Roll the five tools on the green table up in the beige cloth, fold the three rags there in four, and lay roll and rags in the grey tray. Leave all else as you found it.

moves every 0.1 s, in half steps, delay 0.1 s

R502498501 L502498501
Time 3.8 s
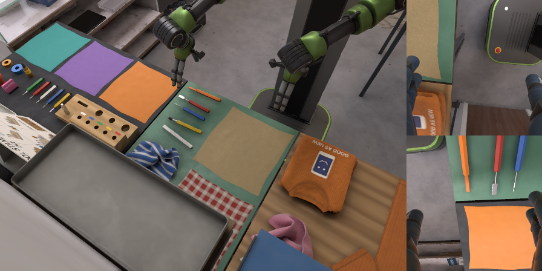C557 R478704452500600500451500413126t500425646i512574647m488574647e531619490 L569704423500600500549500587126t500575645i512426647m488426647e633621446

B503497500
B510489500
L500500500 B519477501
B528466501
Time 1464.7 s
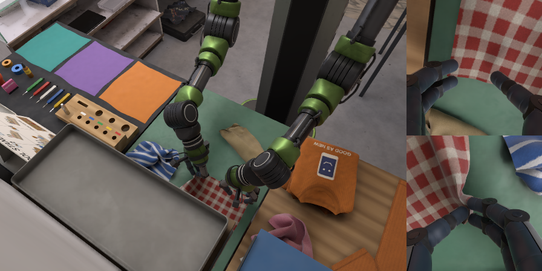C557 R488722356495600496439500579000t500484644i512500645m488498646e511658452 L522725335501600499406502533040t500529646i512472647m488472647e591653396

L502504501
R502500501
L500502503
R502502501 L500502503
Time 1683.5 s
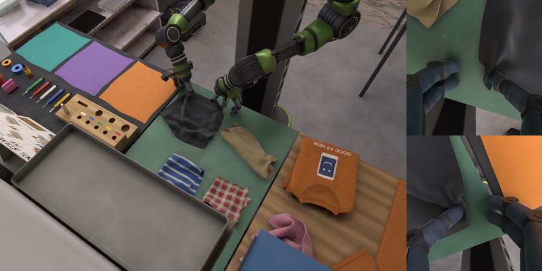C557 R474729449499600501441499581029t500477645i512523646m488523647e511654533 L515729425501600500403501526035t500526645i512474646m488474647e607658461

R500470500t500499501e500468500 L500470500e498468499
R502450501e500452500 L500450500e500452500
R502436501e502446501 L502436501e502446501
R502436501t500500499e502446501 L502436501e502446501
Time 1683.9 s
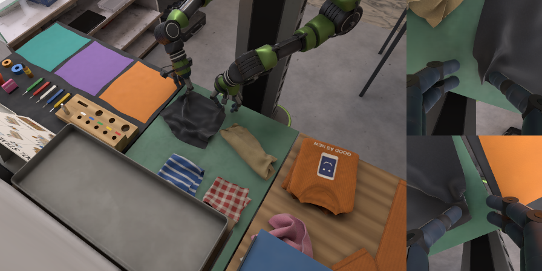C557 R474722449499600501441499581030t500476646i512523646m488523647e511647533 L515722425501600500403501526036t500528646i512474646m488474647e607651461

R500442500t500500499e500446500 L500442500t500499500e500448500
R500448503e500448500 L500448500e500448500
R499450502e500448500 L500450500e500448500
R502448501e500448500 L500448500e500448500
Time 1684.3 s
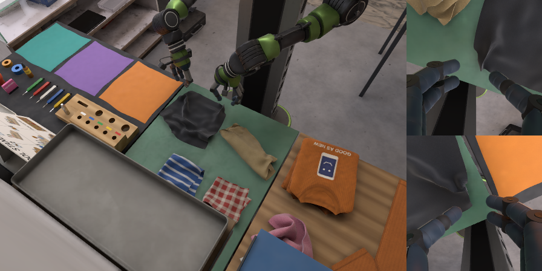C557 R474712449499600501441499581030t500476645i512523646m488523647e511638533 L515712425501600500403501526036t500527646i512474646m488474647e607642461

R502448501e500448500 L502448501e500448500
R502456501e498450499 L502456501e498448499
R500470500e500458497 L502470501e498458499
R500486500
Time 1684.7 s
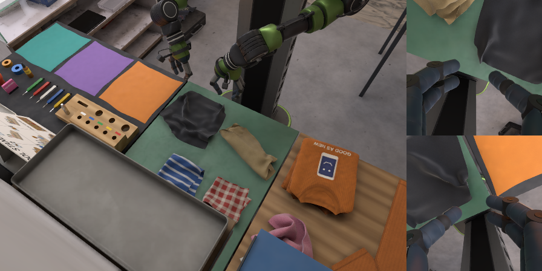C557 R474705450499600501441499581030t500476645i512523646m488523647e511629533 L516705425501600500403501526036t500527646i512474646m488474647e607633461

R500496500
hold
hold
hold
R495498496499488502500t500497500i500503500m500503500 L499500494497512500500
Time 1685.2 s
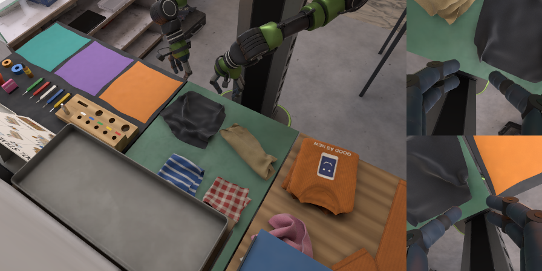C557 R474704449499600501441499581030t500476645i512523646m488523647e511628533 L515704425501600500403501526036t500527646i512474646m488474647e607632461

R490500490496474505500 L500500487494526501500
R486502485495464506500 L497502480493536502500
R486502485495462506500 L499502479492538501500
R485502486494462505500 L497502480492538501500
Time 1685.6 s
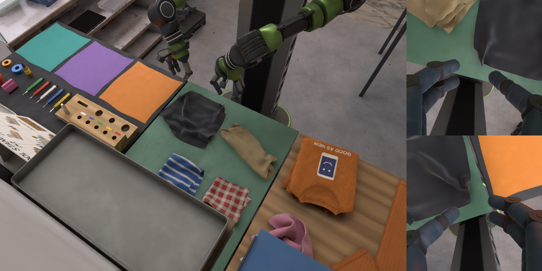C557 R472705447496600498428499570036t500473645i512526646m488526647e509629529 L515705422500600496409501542036t500527646i512474646m488474647e604633461

R485502486494462505500 L499502482493538500500
R487502488494462505500 L498504483494538501500
R490504487496462505500 L498504483494538501500
R488502486495462506500 L498504483492538501500
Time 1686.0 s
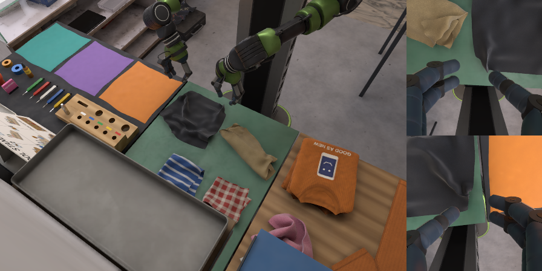C557 R469705445494600493414498551036t500473645i512526646m488526647e507631525 L515705419498600492421503562036t500527646i512474646m488474647e601633459

R488504486495462506500 L496504485492538501500
R490504487495462506500 L496504485492538501500
R491504488495462506500 L494504485494538501500
R494504488498460506500 L494504488493536500500
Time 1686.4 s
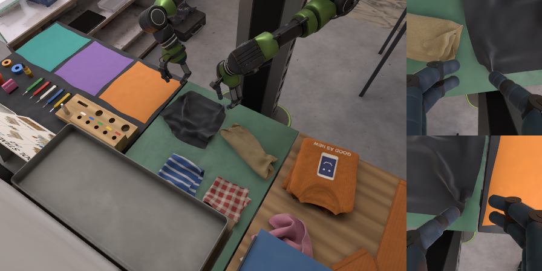C557 R467706442492599489405496530036t500473645i512526646m488526647e504632522 L514706416494599488437506578036t500527646i512474646m488474647e597634457

R494504488500460507500 L494506488494536498500
R492506487501460508500 L494506488492534497500
R494506488501460508500 L494506488494534495500
R494506488500460507500 L494506491494534495500
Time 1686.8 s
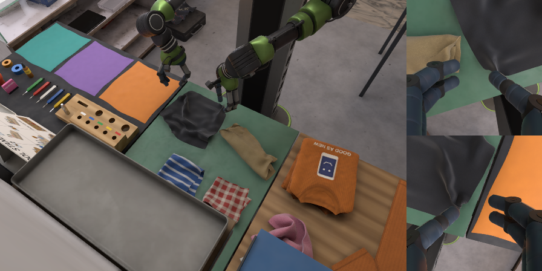C557 R466707440490599487401491507036t500473645i512526646m488526647e501633518 L513707414493599485455510589036t500527646i512474646m488474647e594634455

R496506489500460507500 L493506490495536496500
R494508491500460507500 L493508490495536496500
R494508491501460508500 L493508490494534495500
R494508491501458508500 L494508491492534497500
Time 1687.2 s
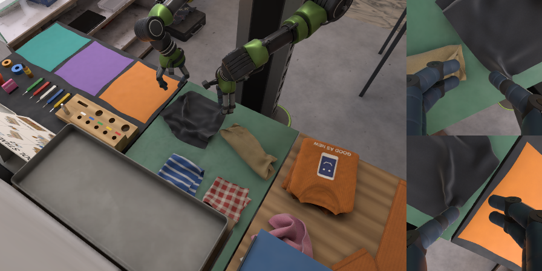C557 R464709438490598484402487483036t500473645i512526646m488526647e498634515 L511709411492598483475514596036t500527646i512474646m488474647e589635452

R494508488501458508500 L494508491492534497500
R494508491501458508500 L493508490494536498500
R496508489501460508500 L493508490495536496500
R496508489502462507500 L494508491496534495500
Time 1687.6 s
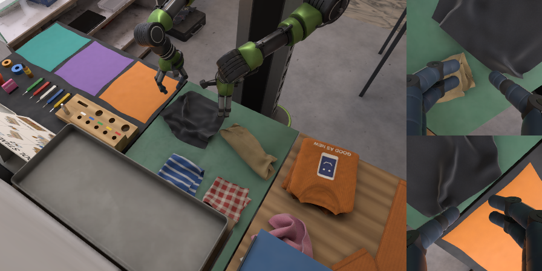C557 R463710436489598482409483461036t500473645i512526646m488526647e496634512 L510710410490598481494518598036t500527646i512474646m488474647e587634450

R494510488505464504500 L493508490499530494500
R494510488506466502500 L492510491500528493500
R495510486508466503500 L490510490500528493500
R497510488508466503500 L490510490500530493500
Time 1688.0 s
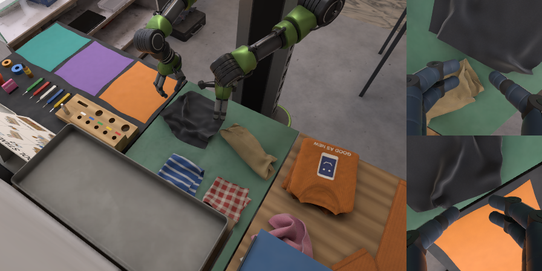C557 R462712433491598483422482440036t500473645i512526646m488526647e493634507 L508712408490598483515519597036t500527646i512474646m488474647e581634446

R497510488506466505500 L490508490500530493500
R497510488506466502500 L489510492502530494500
R497510488506466502500 L489510492503530492500
R498510486508466503500 L489512492503530492500
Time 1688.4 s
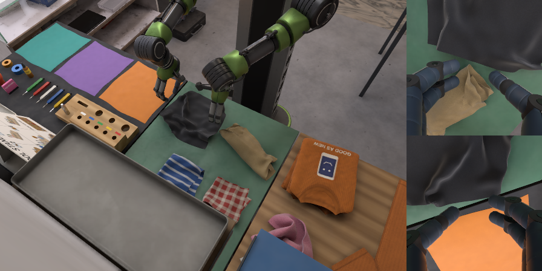C557 R461714431492599485436484425036t500473645i512526646m488526647e490634502 L506714406491599485533517593036t500527646i512474646m488474647e575633443

R498510486506468505500 L490510493500528493500
R499506492505478504500 L494506495501518496500
L498502499500510497500
R502500501
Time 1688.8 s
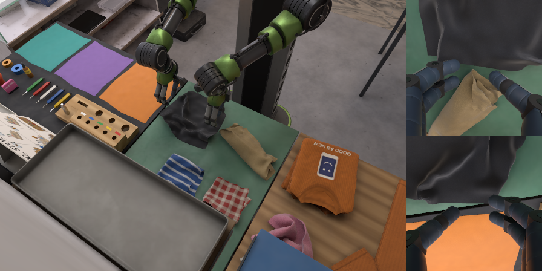C557 R461716429493599487448485416036t500473645i512526646m488526647e489634498 L504716405493599487545515588036t500527646i512474646m488474647e571632440

R502498501
hold
hold
hold
R503512500504500498500t500501500i500499500m500499500 L498512499503500500500t500499500i500501500m500501500
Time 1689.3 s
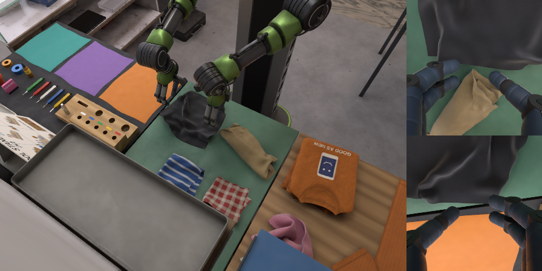C557 R461716429493599487448485416036t500473645i512526646m488526647e489634498 L505716405493599487546515588036t500527646i512474646m488474647e570632440

R504524501505500496500t500506499i500495499m500495499 L496524499507502498500
R506532502509500494500t500502500i500498500m500498500 L494532501509502494500
R506534502509500494500t500507498i500494499m500494499 L493532500509502494500
R504532501509500494500t500499501i500501501m500500501 L494532501509502494500
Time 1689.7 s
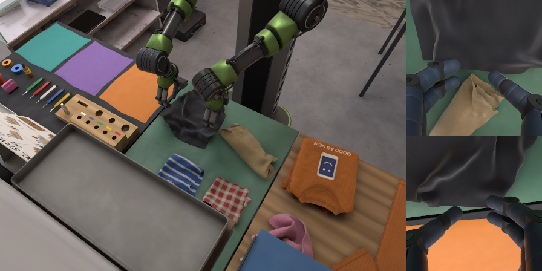C557 R462721429495600492448490415029t500477645i512523646m488523646e487634494 L504721405495600492547510588034t500526646i512475646m488475647e565630437

R504530501509500494500 L494530501509504494500
R504526501509500494500t500497501 L499526502509504494500
R504524501509500494500i500501500m500501500 L499524502509504494500
R503522502 L502522501
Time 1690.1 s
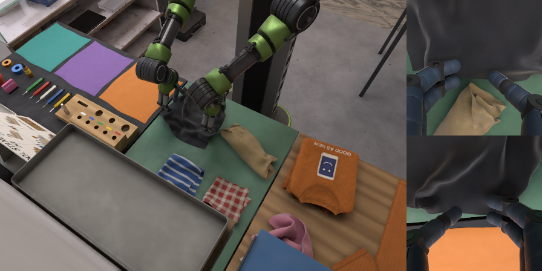C557 R462725429498600497448496415030t500476646i512523647m488523647e485633489 L503725405498600497549504587034t500526646i512475646m488475647e560628433

R502520501 L502520501
R502518501 L502518501
R502516501 L503516502
L502510501
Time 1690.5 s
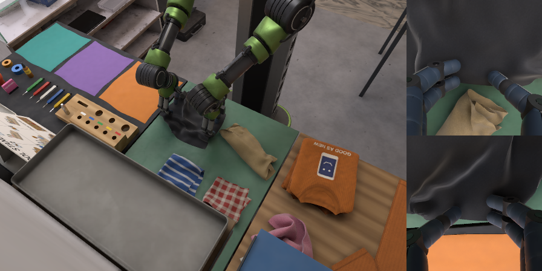C557 R462729429499600498448498415031t500475645i512523647m488523647e483632485 L503729405499600499549501587034t500526645i512475646m488475647e555626429

R502506501
hold
hold
hold
